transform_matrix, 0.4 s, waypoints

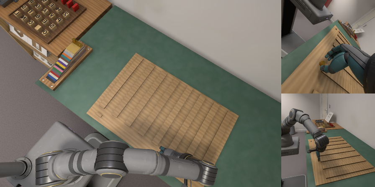R 337 -319 887, 0 0 -100, 3 100 0, 28, tips 12 19 104, 18 59 105, 3 59 105. Base. Camera 245 -205 1702, 30 17 -94, 58 -82 4
matrix: -0.999 0.033 0.001 0.337 0.033 0.999 -0.002 -0.319 -0.001 -0.002 -1.000 0.887; gripper: 0.028; thumb: 0.012 0.019 0.104; index: 0.018 0.059 0.105; middle: 0.003 0.059 0.105
base: 0.000 0.000 0.000

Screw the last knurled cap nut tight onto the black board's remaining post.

matrix: -0.999 0.040 -0.002 0.337 0.040 0.999 -0.002 -0.319 0.002 -0.002 -1.000 0.874; thumb: 0.012 0.019 0.105; index: 0.017 0.060 0.105; middle: 0.003 0.060 0.105
